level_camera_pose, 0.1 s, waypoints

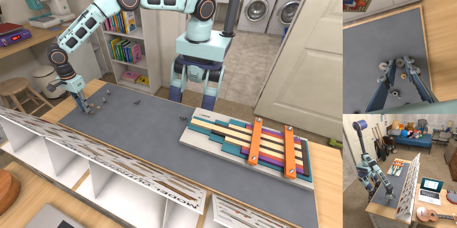R -447 571 625, 0 100 0, -91 0 40, 25. Base. Camera 610, -1 71 71, 100 1 0
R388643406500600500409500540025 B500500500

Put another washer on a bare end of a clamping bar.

R388643406500600500409500540000 B500499500
